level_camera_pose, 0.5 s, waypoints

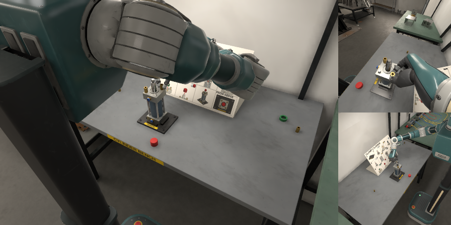R -62 580 805, -23 90 -37, -84 1 54, 1, tips 15 35 125, 16 57 126, 6 44 71, -10 41 63, -21 40 57. Base. Camera 771, -4 67 74, 100 6 0
R485645451477590463416501554001t500500500i500500500m500500500r500500500l500500500 B500500500

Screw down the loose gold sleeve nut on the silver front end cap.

R485645450457590495491501600000t501514496i502488496m500500494r500501494l500501496
